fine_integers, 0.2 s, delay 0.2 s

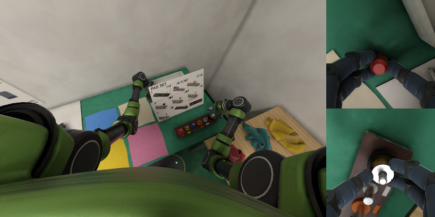R 488 -316 871, 0 -1 -100, -49 -87 0, 19, tips 0 -17 145, 12 19 146, -12 18 146. L 605 179 820, 0 0 -100, -9 -100 0, 12, tips 0 16 145, 12 -15 146, -12 -13 146. Base. Head 8 62. Camera 97 9 1615, 46 7 -88, 14 -99 0
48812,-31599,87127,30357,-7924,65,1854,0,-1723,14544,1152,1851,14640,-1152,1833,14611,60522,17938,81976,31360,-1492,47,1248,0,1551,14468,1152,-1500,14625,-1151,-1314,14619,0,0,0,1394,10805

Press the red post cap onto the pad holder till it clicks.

48833,-31619,87172,30368,-7928,29,380,0,-635,14163,1151,980,14396,-1151,1064,14385,60561,17918,81948,31363,-1492,38,40,0,579,14149,1151,-796,14386,-1152,-526,14324,-22,6,-1,1392,10802
